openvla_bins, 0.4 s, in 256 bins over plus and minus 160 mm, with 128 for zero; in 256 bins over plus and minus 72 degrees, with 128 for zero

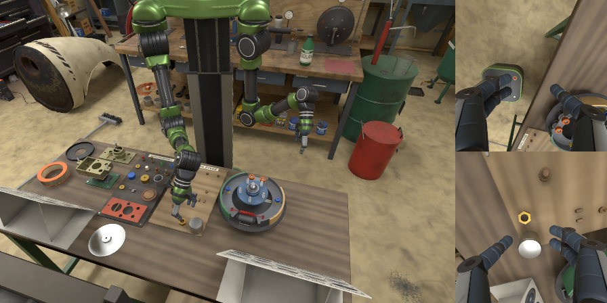R -172 239 1081, 2 73 68, 49 -60 63, 59, tips 0 -39 146, 12 37 147, -12 37 147. L 341 -31 1246, 1 74 68, -4 68 -74, 61, tips 0 40 145, 12 -39 147, -12 -39 147. Base. Camera 998, -1 -73 -68

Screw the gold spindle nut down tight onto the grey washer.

120 136 132 128 128 128 119 128 128 128 128 128 128 128 128 128 128 128 128 128 128 128 125 128 128 128 128 128 128 128 128 128 128 128 128
